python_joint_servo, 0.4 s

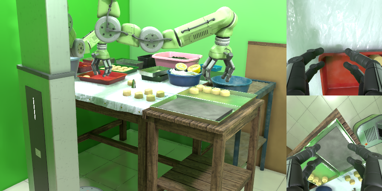R joints 40 -7 70 48 127 149 -70, 440 -451 195, 6 12 -99, -88 47 0, 62, tips 18 -39 146, 18 39 146, -18 39 146, -18 -39 146. L joints 24 -5 34 79 126 135 29, 441 372 77, -2 5 -100, -24 97 6, 47, tips 18 31 147, 18 -32 146, -18 -31 146, -18 31 146. Torso joints 747. Base. Camera -756 -1250 530, 66 69 -28, 72 -69 1
right.servo_j([0.692, -0.115, 1.230, 0.840, 2.219, 2.607, -1.219])
right.gripper.move(0.062)
right.move_thumb(0.018, -0.039, 0.146)
right.move_index(0.018, 0.039, 0.146)
right.move_middle(-0.018, 0.039, 0.146)
right.move_ring(-0.018, -0.039, 0.146)
left.servo_j([0.418, -0.096, 0.588, 1.373, 2.204, 2.358, 0.503])
left.gripper.move(0.047)
left.move_thumb(0.018, 0.031, 0.147)
left.move_index(0.018, -0.032, 0.146)
left.move_middle(-0.018, -0.031, 0.146)
left.move_ring(-0.018, 0.031, 0.146)
torso.move(0.747)
base.move(0.000, 0.000, 0.000)

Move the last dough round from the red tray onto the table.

right.servo_j([0.692, -0.116, 1.231, 0.840, 2.218, 2.607, -1.219])
right.move_thumb(0.018, -0.039, 0.147)
left.servo_j([0.600, 0.112, 0.506, 1.197, 2.258, 2.231, 0.423])
left.move_thumb(0.018, 0.032, 0.147)
left.move_index(0.018, -0.031, 0.146)
